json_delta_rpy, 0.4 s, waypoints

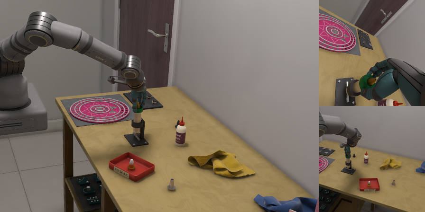R 495 -146 935, -1 0 -100, 73 69 -1, 30, tips 12 17 104, 21 59 105, 5 60 105. Base. Camera -100 -1589 1618, 39 83 -39, 91 -40 7

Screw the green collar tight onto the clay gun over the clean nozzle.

{"arm": {"position": {"x": -0.6, "y": 0.3, "z": -1.1}, "rotation": {"roll": 0.1, "pitch": -0.3, "yaw": -48.1}, "grip": 0.19, "thumb": {"thumb_x": 2.4, "thumb_y": 19.2, "thumb_z": -4.7}, "index": {"index_x": -1.7, "index_y": -9.9, "index_z": -2.6}, "middle": {"middle_x": -0.2, "middle_y": -8.4, "middle_z": -2.8}}, "base": {"forward": -0.1, "left": 0.0, "turn_left": 0.0}}
